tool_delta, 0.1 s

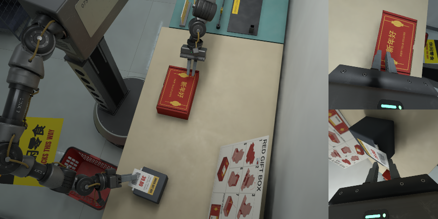R -247 1199 216, 78 58 23, -63 74 25, 28. L 17 1155 681, -15 81 -56, -96 0 27, 12. Base. Camera 1288, -8 91 40, 100 9 0

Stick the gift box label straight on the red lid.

R499498500501500500472 B500500499
